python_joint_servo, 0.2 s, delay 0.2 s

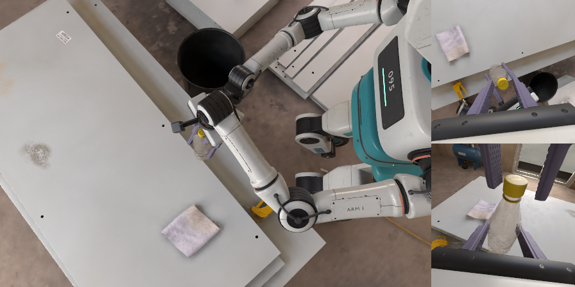R joints 45 15 -58 79 -123 41 -16, 587 93 748, 42 70 -57, 86 -51 0, 67. L joints 73 14 -53 72 -119 104 81, 582 81 874, 13 -11 -99, 56 -81 16, 50. Torso joints 270. Camera 547 399 1827, -1 -29 -96, -100 -7 3
right.servo_j([0.787, 0.267, -1.015, 1.377, -2.139, 0.712, -0.274])
right.gripper.move(0.067)
left.servo_j([1.275, 0.241, -0.930, 1.252, -2.075, 1.815, 1.419])
left.gripper.move(0.050)
torso.move(0.270)

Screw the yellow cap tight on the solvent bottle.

right.servo_j([0.787, 0.267, -1.015, 1.378, -2.139, 0.713, -0.273])
right.gripper.move(0.059)
left.servo_j([1.410, 0.133, -1.081, 0.987, -1.979, 1.858, 2.005])
